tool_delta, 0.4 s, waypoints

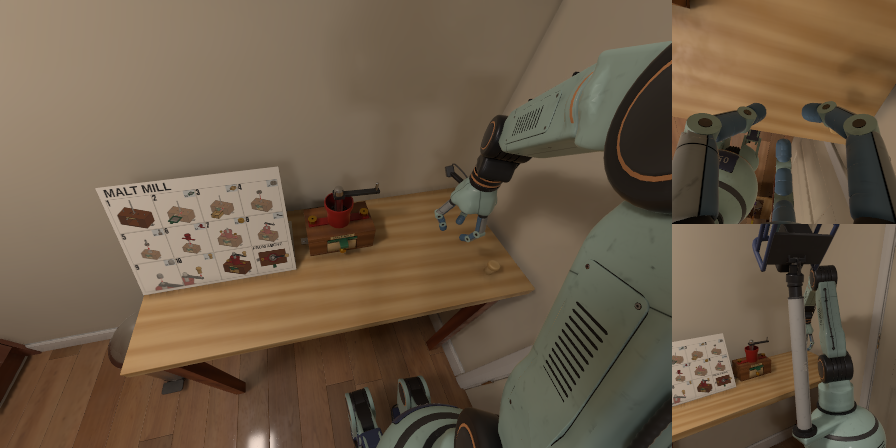R 307 496 396, -1 100 0, 99 1 -12, 42, tips 0 -29 147, 25 15 147, -25 14 146. Base. Camera 1458, 0 77 63, 100 0 0

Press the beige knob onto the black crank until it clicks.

R477642570499499494500t500500499i500500500m501500500 B500500500
